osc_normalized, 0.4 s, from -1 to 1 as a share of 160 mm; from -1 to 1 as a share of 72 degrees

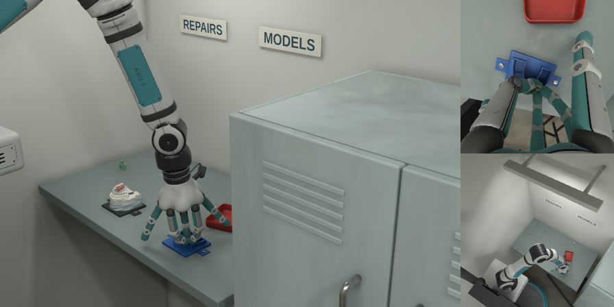R 428 -289 33, 10 -4 -99, -63 -78 -3, 9, tips 0 -13 147, 95 -31 143, 8 10 146, -6 10 146, -97 -31 142. Base. Camera -341 -1144 695, 68 63 -37, 67 -74 -2

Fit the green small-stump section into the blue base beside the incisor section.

[0.000, 0.000, 0.000, 0.000, 0.000, 0.000, 0.77, 0.000, -0.115, 0.042, -0.013, 0.005, 0.014, 0.031, 0.058, 0.017, -0.028, 0.103, 0.042, -0.013, -0.007, -0.013, 0.000, 0.000, 0.000]
